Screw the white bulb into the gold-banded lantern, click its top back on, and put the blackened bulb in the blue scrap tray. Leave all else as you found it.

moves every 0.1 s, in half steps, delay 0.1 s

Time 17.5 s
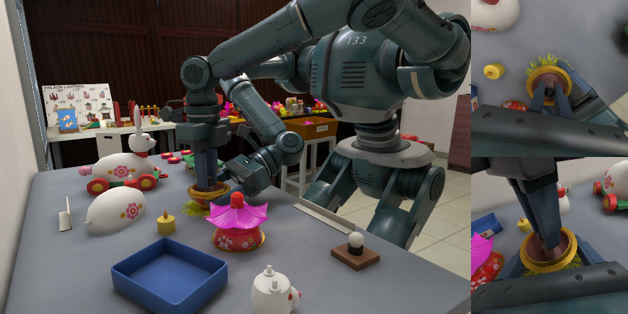C515 R483565396416540462459500591084e495499467 L484556398500600501558500581018e552475380

hold
L500502497
hold
L501500501500508500500
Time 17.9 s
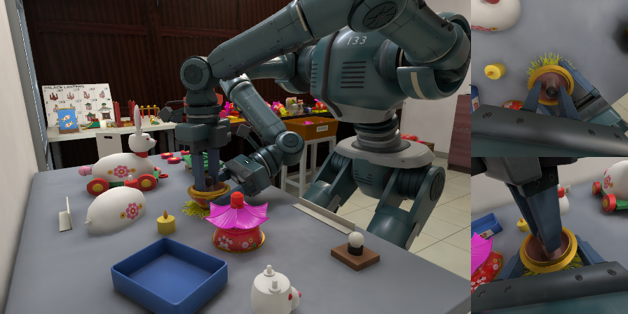C515 R483565397416540463459500591084e495499467 L484556397500600500559500581031e552475380

L500500500500546500500
L500500500500588500500
L499500501500606500500
L500500500500608500500
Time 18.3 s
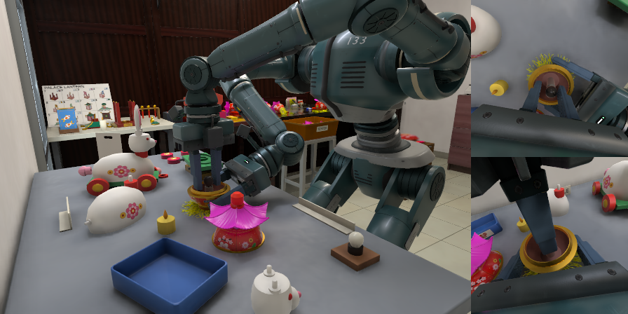C515 R483565397416540463459500591084e495499467 L484556397500600500588500547031e552477379

L500500500500610500500
L500498500501610501500
L499500501501610501500
L500500500500610500500
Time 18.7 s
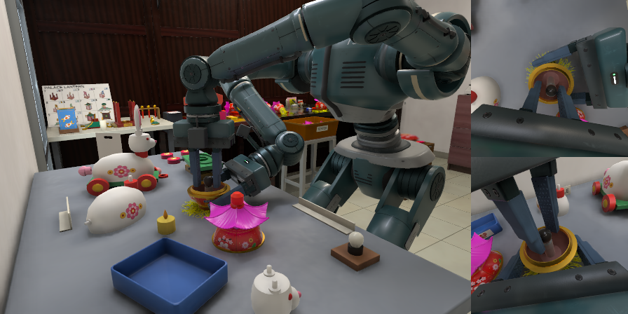C515 R483565397416540463459500591084e495499467 L484556397500600500594500467031e553480376

L500500500500608500500
L500500500500610500500
L500500500500610500500e500508497
L500500500500610500500
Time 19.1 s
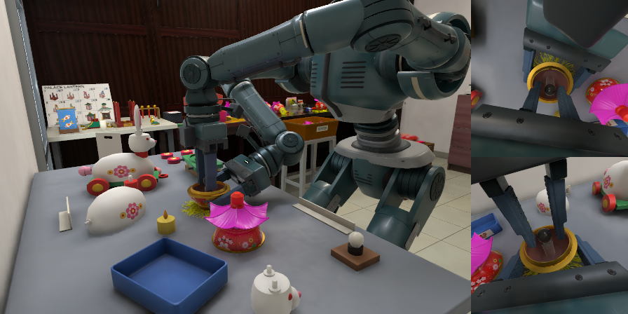C515 R483565397416540463459500591084e495499467 L484556397500600500539500408031e553483375

L500500500501608501500
R500500500 L500500500501608499500
L500500500500610500500
L499500501500612500500
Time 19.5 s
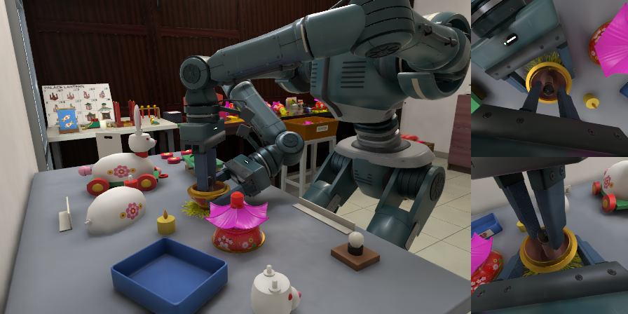C515 R483565397416540463459500591084e495499467 L484556397500600500458500409031e553486374

L500500500500608500500
L500500500501608501500e503502497
L500500500503610500500
L500500500500610500500
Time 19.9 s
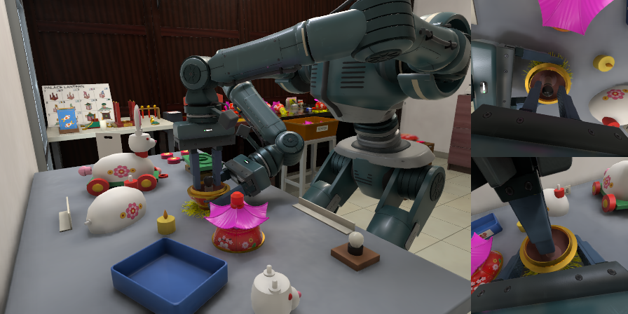C515 R483565397416540463459500591084e495499467 L484556397500600500405500469031e554487373

L500500500500610500500
L500500500500610500500
L499500501500610500500
L501500501500610500500
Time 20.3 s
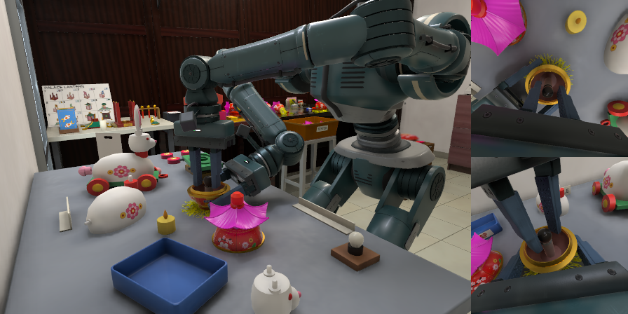C515 R483565397416540463459500591084e495499467 L484556397500600500414500550031e554489373

L500500500500610500500
L500500500500602500500
L500500500500562500500
L500500500500522500500
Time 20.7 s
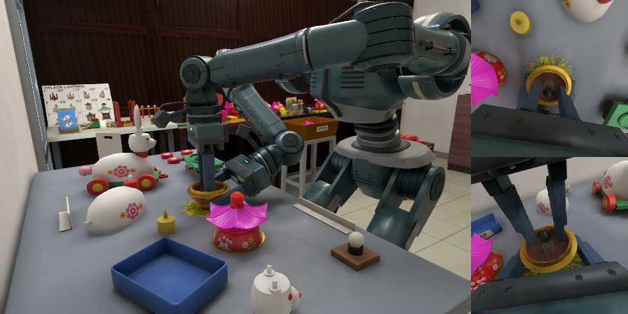C515 R483565397416540463459500591084e495499467 L484556397500600500472500596031e554491373

hold
L500500500500500500469
hold
hold
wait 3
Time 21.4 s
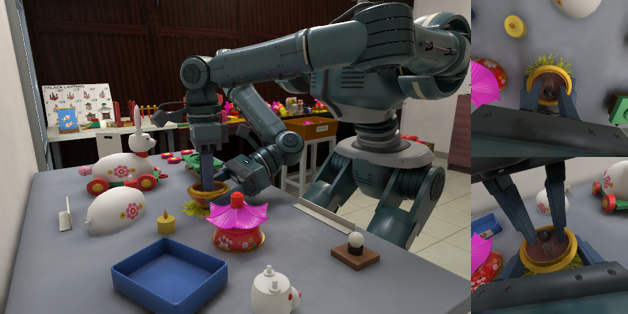C515 R483565397416540463459500591084e495499467 L484556397500600500477500597031e554492372

hold
hold
L500500500500492500500e497490503
L500500500500454500500
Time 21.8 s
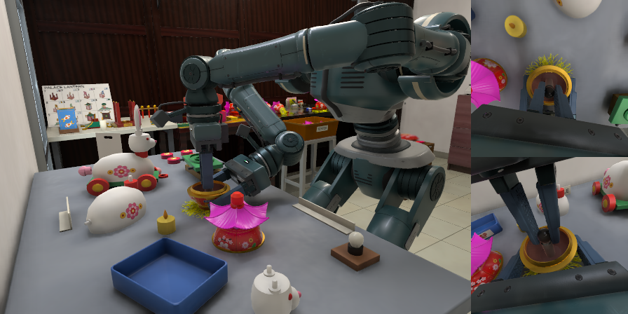C515 R483565397416540463459500591084e495499467 L484556397500600500476500597018e554492372

L500500500500412500500
L499500501500394500500
L499500501500392500500
L500500503500390500500
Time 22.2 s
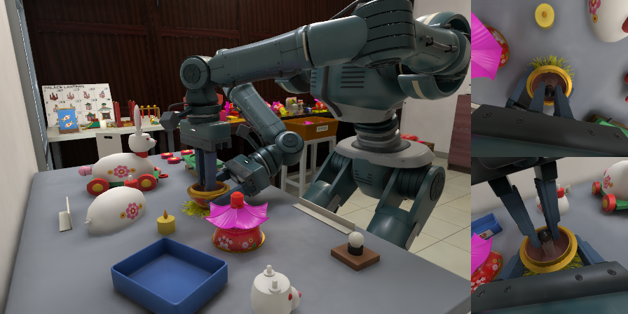C515 R483565397416540463459500591084e494499467 L484556397500600500437500577018e554490373

L500500503500390500500
L499500501500392500500
L497500503500390500500
L497500503500390500500e497488506
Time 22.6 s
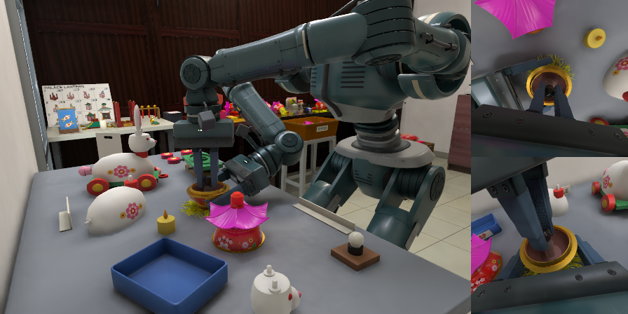C515 R483565397416540463460500591084e494499467 L484556397500600500400500506018e554489373

L497500503500390500500
L497500503499390501500
L496500502499390501500
L497500500501390501500
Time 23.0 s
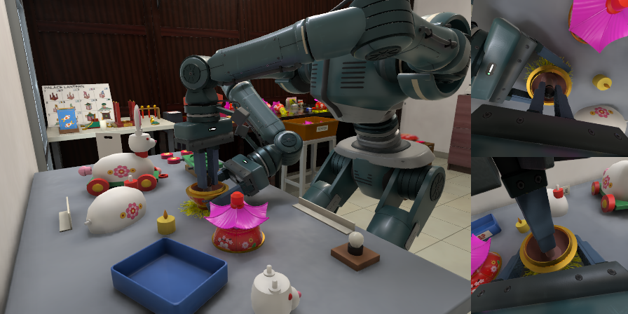C515 R482565397416540463460500592084e494499468 L484556397501600500436500423018e553486374

L497500500500390503500
L496500499499390501500e496484507
L496500499500390500500
L496500499499390501500
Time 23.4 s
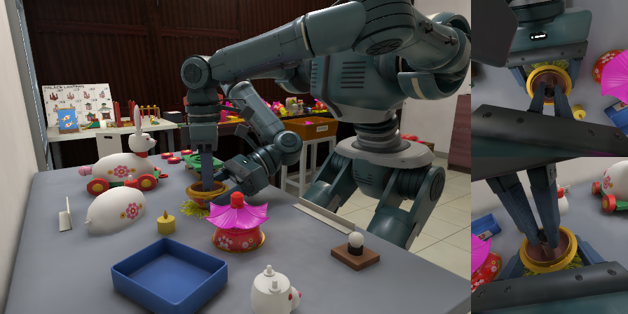C515 R482565397416540463460500591084e494499468 L484556398500600500514500401018e553484375

L497500497499390501500
L496500496499390501500
L496500496499390501500
L497500494497390500500e497480511
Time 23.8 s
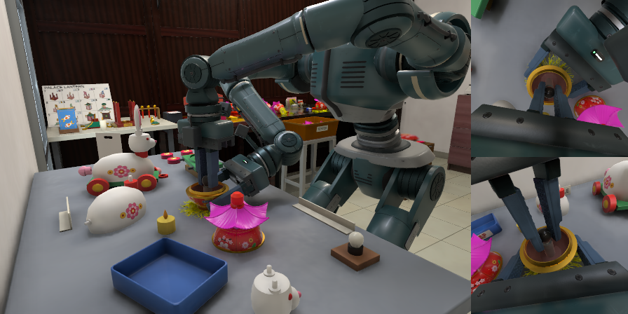C515 R483565396416540463459500591084e494499467 L484555398500600501583500444018e553482376

L497498494497390500500
L497498494499390501500
L498496493499390501500
L500494494497390500500
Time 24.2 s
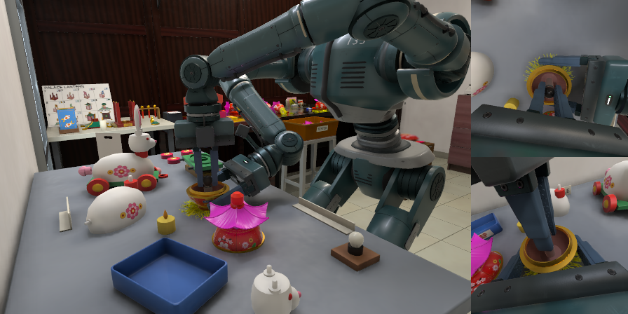C515 R483565396416540463459500591084e495499467 L484555398500600501597500523018e552478378

L498494496499398499500
L498496496500434500500
hold
hold
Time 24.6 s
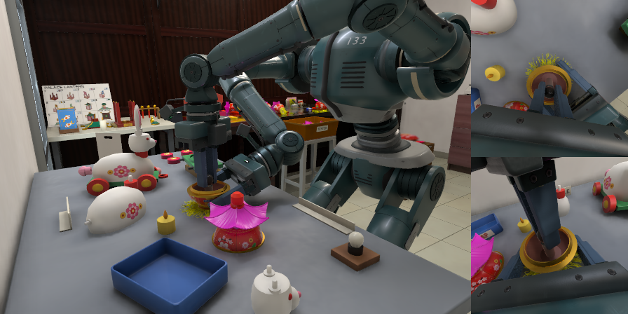C515 R483565396416540462459500591084e495499467 L484555398500600501560499580018e552475379

hold
L500496497499500499514
hold
hold
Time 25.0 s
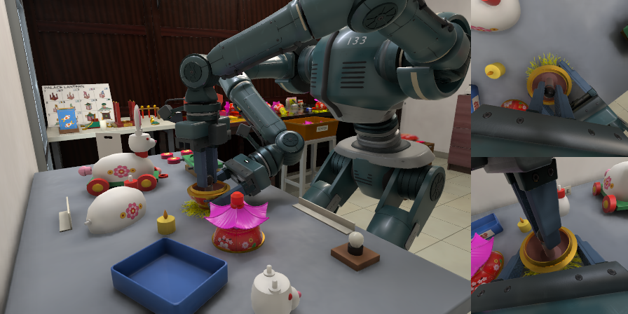C515 R483565396416540462459500591084e495499467 L484555398500600500559500581019e552475379

hold
L500500500500526500500
L500500500501570501500
L500502500501600501500
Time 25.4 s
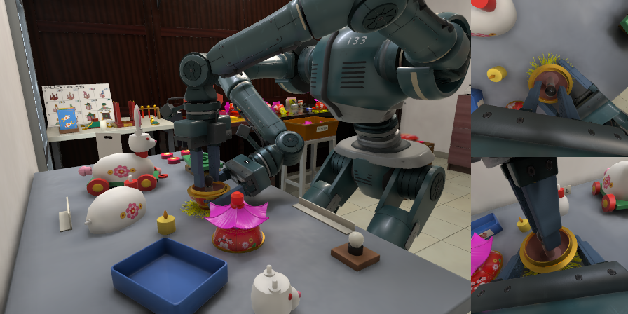C515 R483565397416540463459500591084e495499467 L484554397500600500565500576032e552475379

L500502500500608500500
L500502500500608500500
L500500500500610500500
L500500500500610500500
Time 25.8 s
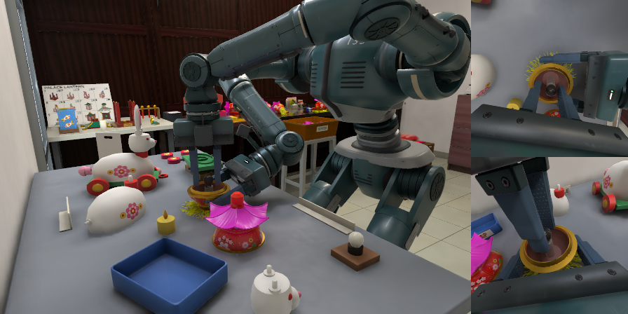C515 R483565397416540463459500591084e495499467 L484555397500600500600500497032e553479377

L500502500501610501500
L500500500501610501500e503508494
L500500500500608500500
L499500501500608500500
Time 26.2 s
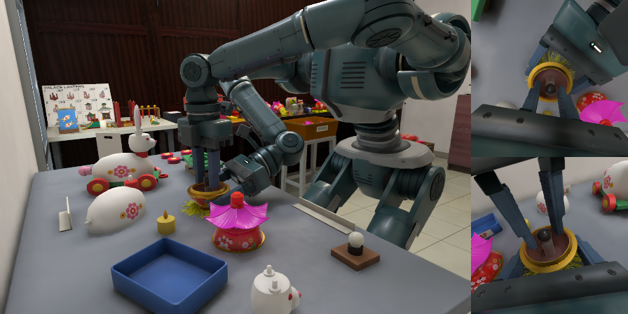C515 R483565397416540463459500591084e495499467 L484555397500600500565500424032e553482375

L500502500500608500500
L500502500500610500500
L500500500500610500500
L500500500501608501500
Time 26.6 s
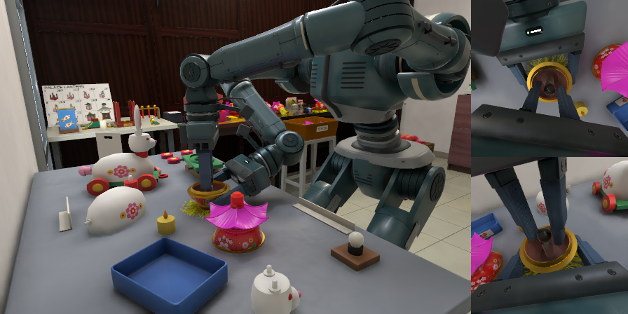C515 R483565397416540463459500591084e495499467 L484555397500600500498500400032e553485374

L500500500501610499500e501504499
L500502500501610499500
L500502500500610500500
L500502500501608501500
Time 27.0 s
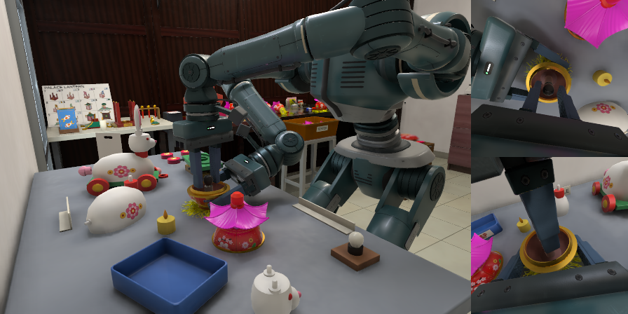C515 R483565397416540463459500591084e495499467 L484555397500600500418500442032e553486374

L500500500501608501500
L500500500500610500500
L500500500500610500500
L499500501500610500500
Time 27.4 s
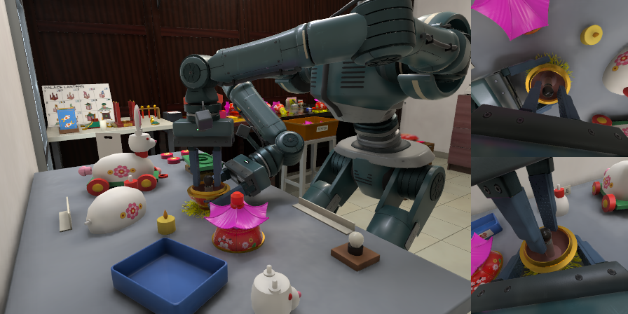C515 R483565397416540463459500591084e495499467 L484555397500600500402500522032e554489373

L500500500500610500500
L500500500500610500500e499498501
L500502500500610500500
L500500500500610500500
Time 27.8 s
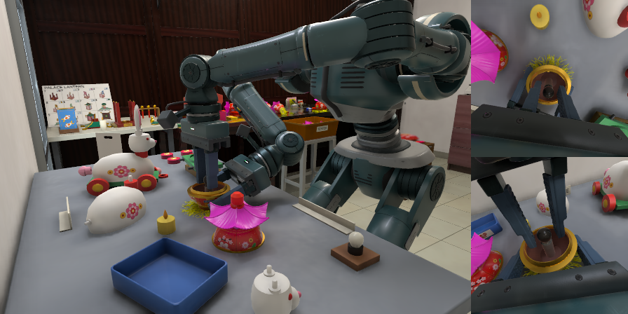C515 R483565397416540463459500591084e495499467 L484555397500600500450500587032e554490373

L500500500500610500500
L500502500500584500500
L500500500500540500500
hold
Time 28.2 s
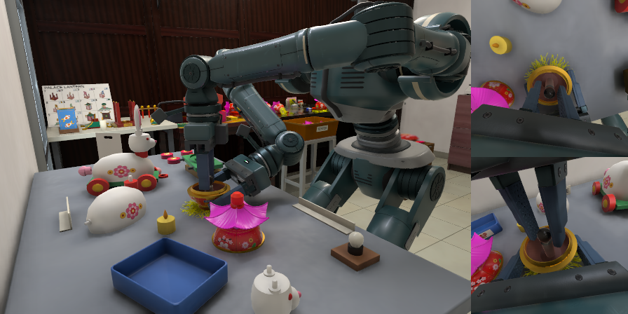C515 R483565397416540463459500591084e495499467 L484556397500600500517500599032e554491373

hold
L500500500500498500469
hold
hold
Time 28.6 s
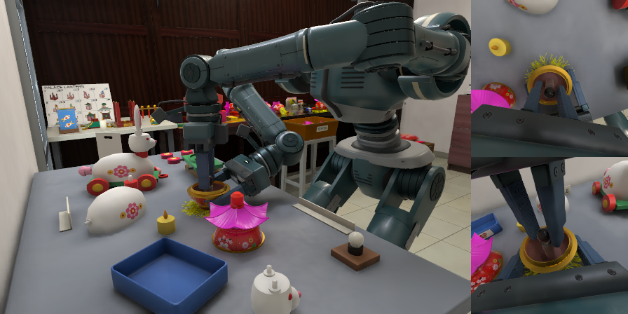C515 R483565397416540463459500591084e495499467 L484555397500600500518500598024e554491372

L500500500500500500500
hold
hold
L499500499500476500500
L499500499500432500500
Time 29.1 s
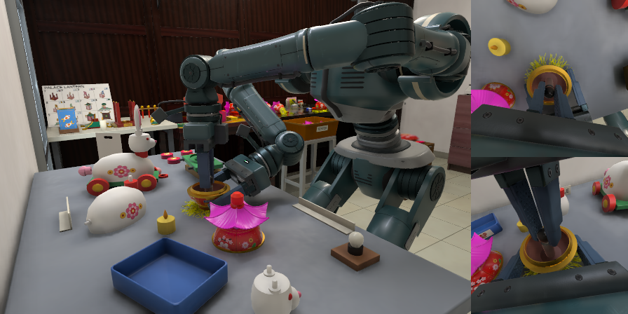C515 R483565397416540463459500591084e495499467 L484555397500600500515500599018e554491373

L500500500500402500500
L500500500500392500500
L500500500500392500500
L499500501500390500500e500486503
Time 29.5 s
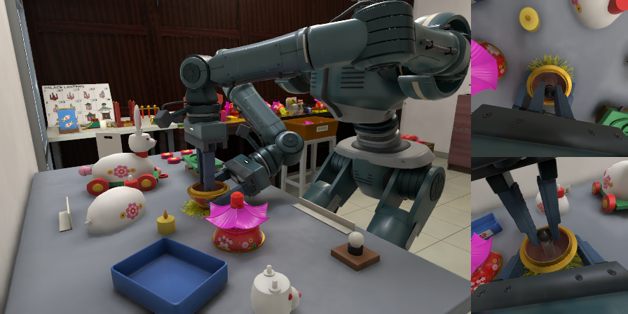C515 R483565397416540463459500591084e495499467 L484555397500600500446500584018e554491373

L500500503500390500500
L500500503500392500500
L499500501500392500500
L499498501500392500500
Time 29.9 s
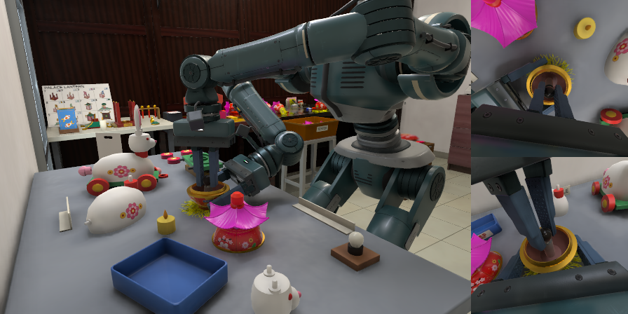C515 R483565397416540463460500591084e494499467 L484555397500600500401500517018e554489373

L497498503500390500500
L497496503499390501500
L497496503499392501500
L499494501500392503500e501484501
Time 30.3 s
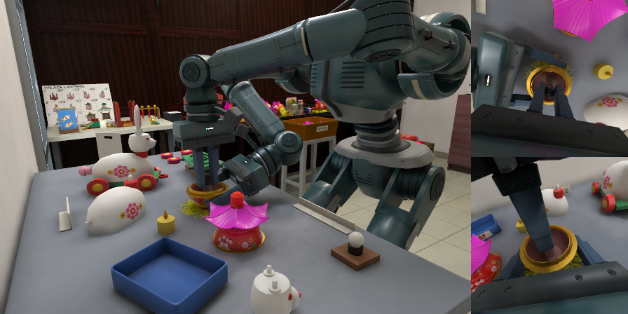C515 R483565397416540463460500592084e494499468 L484555397501600499421500439018e553487374

L497494500500414503500
L496496502501460501500
hold
L497500500
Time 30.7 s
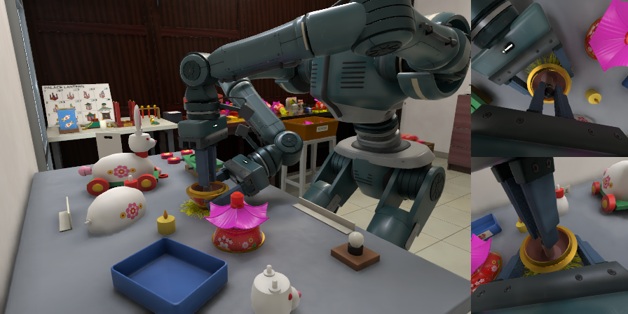C515 R483565397416540463460500591084e494499467 L484554397501600500459501409018e553485374

hold
L499498499
L497490497
L497480486497500503500
L495472465496500504500
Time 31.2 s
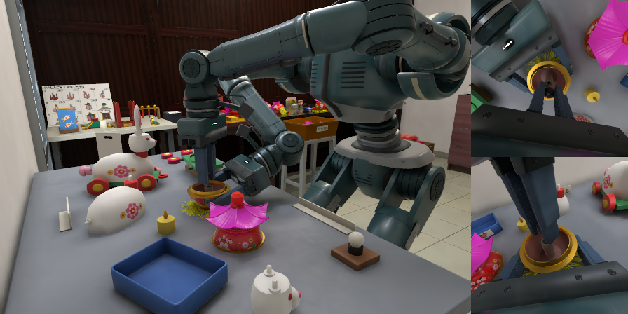C515 R483565397416540463459500591084e495499467 L484553397500600500459500409018e554485374

L490474438496500507500
L485486411495500509500
L483494393493500510500
L485500386492502512500
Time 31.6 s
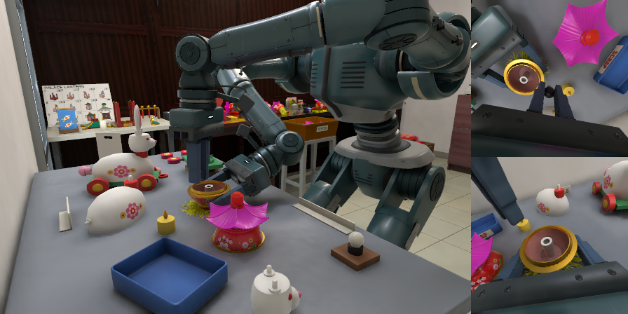C515 R483565397416540463459500591084e495499467 L481548381494600496460494409018e557483371

L486502384490502513500
L487502383490500513500
L487504386492500512500
L489506390493500513500
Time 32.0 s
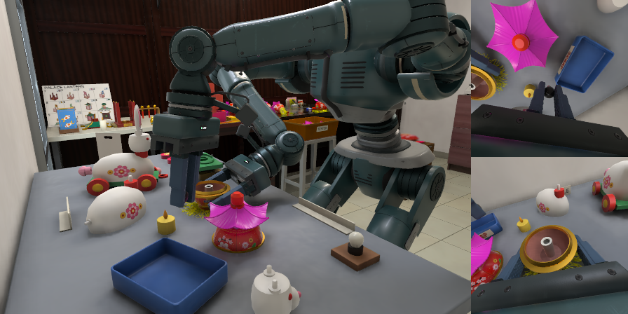C515 R483565397416540463459500591084e495499467 L478548355485598490460485410018e561486367

L492506410493500510500
L497504436493500507500
L496502466496500504500
L498502487
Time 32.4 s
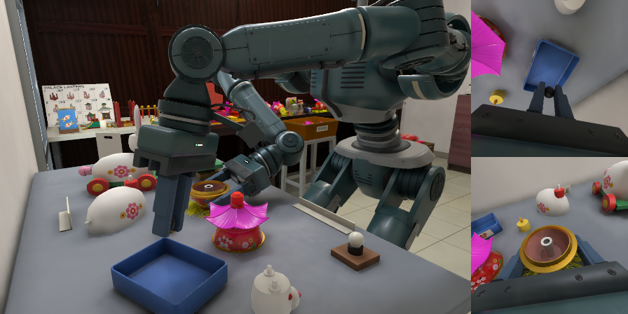C515 R483565397416540463459500591084e495499467 L477550339479597487461479410018e561490366

hold
hold
hold
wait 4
L499510499497500503500
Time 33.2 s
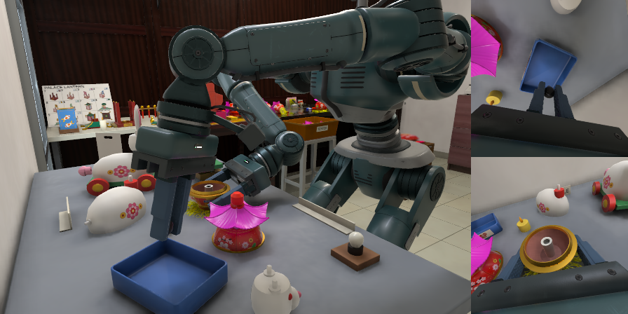C515 R483565397416540463459500591084e495499467 L477550337478597486461478410018e560491366

L497522497496500507500
L497534494496500510500
L496542493493500510500
L497544497496500507500
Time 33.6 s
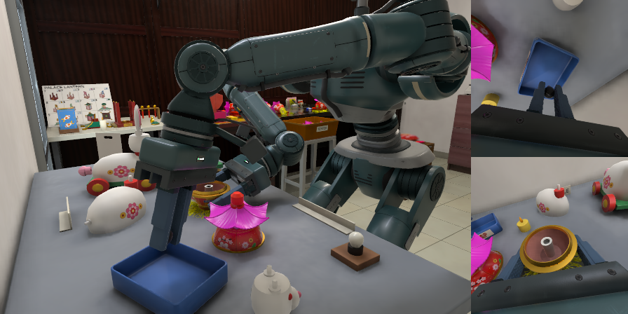C515 R483565397416540463459500591084e495499467 L476554337474595484462474411018e563493364

L500538500
L500528500
L500518500500500500511
L500510500
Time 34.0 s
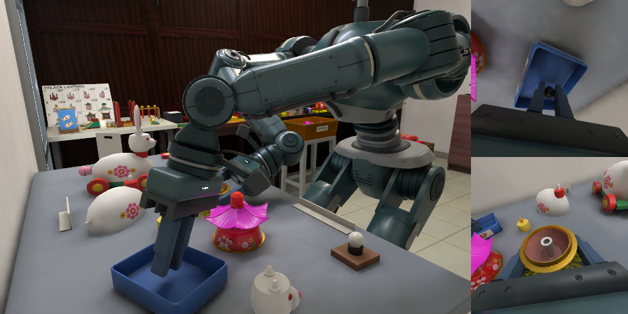C515 R483565397416540463459500591084e495499467 L476562336471594482463472411018e563496363

hold
hold
hold
hold
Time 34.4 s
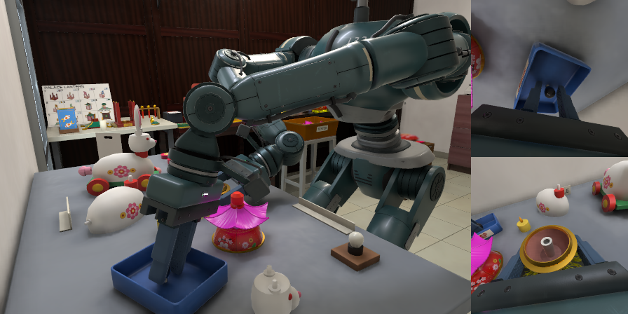C515 R483565397416540463459500591084e495499467 L476564336471594482463472411029e563497364

hold
L500490500
L501478499500498500517
L506462500503490500500
